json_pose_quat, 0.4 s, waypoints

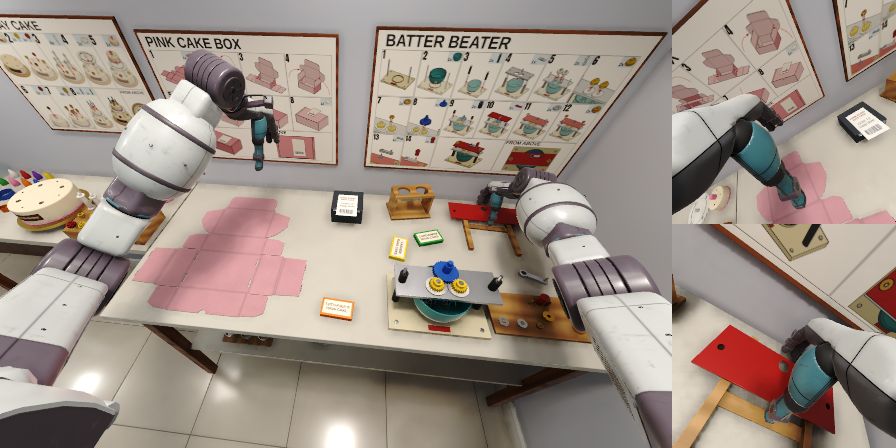R 912 -491 38, -1 -1 -100, 100 -5 -1, 103, tips 21 -4 154, 34 119 155, 10 120 155. L 743 286 348, 0 0 -100, -100 0 0, 119, tips 21 13 152, 30 -130 154, 6 -130 154. Base. Camera 107 10 748, 68 8 -73, 12 -99 0
{"right": {"position": [0.912, -0.491, 0.038], "rotation": [0.001, -0.724, -0.689, 0.006], "gripper": 0.103, "thumb": [0.021, -0.004, 0.154], "index": [0.034, 0.119, 0.155], "middle": [0.010, 0.120, 0.155]}, "left": {"position": [0.743, 0.286, 0.348], "rotation": [0.000, -0.707, 0.707, 0.000], "gripper": 0.119, "thumb": [0.021, 0.013, 0.152], "index": [0.030, -0.130, 0.154], "middle": [0.006, -0.130, 0.154]}, "base": [0.000, 0.000, 0.000]}

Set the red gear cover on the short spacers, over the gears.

{"right": {"position": [0.913, -0.491, 0.026], "rotation": [-0.001, -0.724, -0.689, 0.006]}, "left": {"position": [0.743, 0.287, 0.348]}}
